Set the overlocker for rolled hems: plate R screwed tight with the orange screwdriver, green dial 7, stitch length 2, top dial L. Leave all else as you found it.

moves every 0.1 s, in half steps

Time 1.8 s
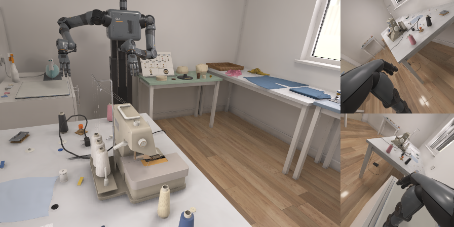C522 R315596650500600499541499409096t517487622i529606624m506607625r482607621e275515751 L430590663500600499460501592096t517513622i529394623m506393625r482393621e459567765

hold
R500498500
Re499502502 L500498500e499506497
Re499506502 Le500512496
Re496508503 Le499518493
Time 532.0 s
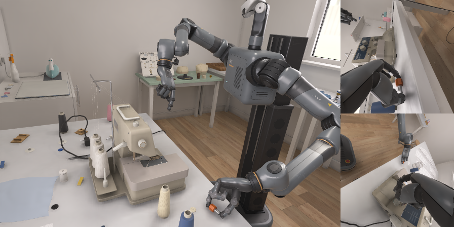C522 R493576477458590506553530420000t535577595i530610621m506540565r487538560e522505574 L546637387446568450577515438025t515482623i526426625m506455565r487458558e660574432

Lt502507500m500500506r500501505
L501502498t503505500m500500506r500501505
Lm500501505r500501505
hold
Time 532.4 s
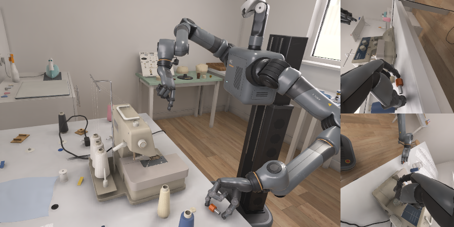C522 R493576477458590506553530420000t535577595i530610621m506540565r487538560e522505574 L546637387446568450577515437031t516487623i526422625m506456573r487459565e660574432

Lm500500502
hold
L501502498t503503501
hold
L501498498t504503501
L501494498
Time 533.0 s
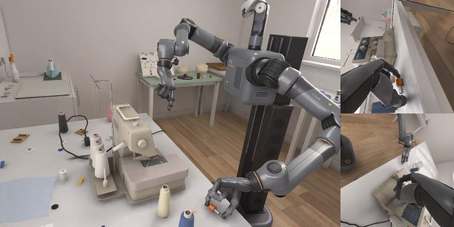C522 R493576477458590506553530420000t535577595i530610621m506540565r487538560e522505574 L546637387446568450577514437032t517488624i526422625m506456575r487460566e660574432

L500486500t503502500
L500478500500500500500t501500500
L500472500t498497500
L500472500
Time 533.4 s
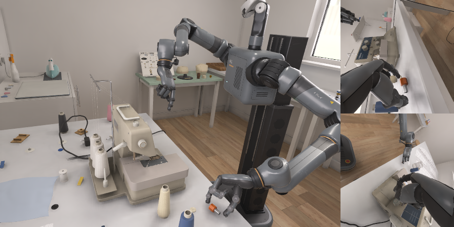C522 R493576476458590506553530421000t535577595i530610621m506540565r487538560e522505574 L546633386446568450577514438033t519489624i526422625m506456575r487460566e661571431

L499478502
L500490500
hold
hold
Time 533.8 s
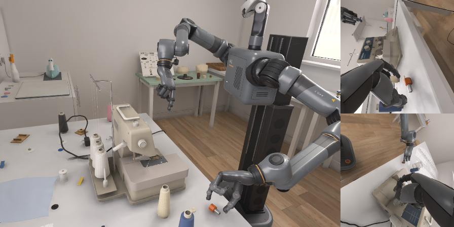C522 R493576476458590506553530421000t535577595i530610621m506540565r487538560e522505574 L546630386446568450577515438031t517487624i526422625m506456575r487460566e662569430

hold
hold
L492494498497508505500
L482488496497520512500
L475482492494530517500
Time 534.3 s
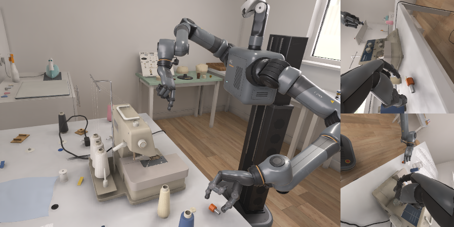C522 R493576477458590506553530420000t535577595i530610621m506540565r487538560e522505574 L544629386440565453572517432031t517487624i526422625m506456575r487460566e661571430

L469480490492536521500
L466482488493538523500
L464488487493540523500
L463494489491540522500
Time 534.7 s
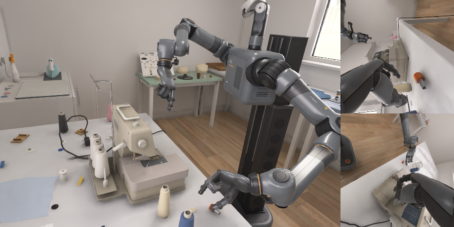C522 R493576476458590506553530420000t535577595i530610621m506540565r487538560e522505574 L536625384420551469547522414031t517487624i526422625m506456575r487460566e651579426

L465496490492538521500
L471496491494532517500
L478494491496524513500
L488498497498514508500
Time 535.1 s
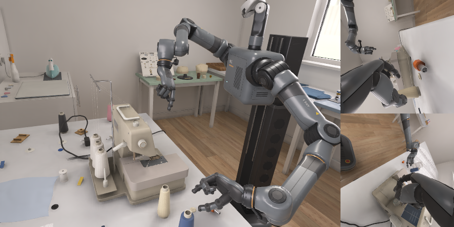C522 R493576476458590506553530420000t535577595i530610621m506540565r487538560e522505574 L529623383408538488522522405031t517487624i526422625m506456575r487460566e638583420

hold
hold
hold
hold
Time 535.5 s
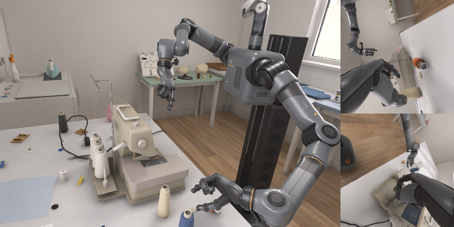C522 R493576476458590506553530420000t535577595i530610621m506540565r487538560e522505574 L529623383408537490519523405031t517487624i526422625m506456575r487460566e637583419

hold
hold
L504498502503496493500
L505498503508492484500
L510498503510490476500
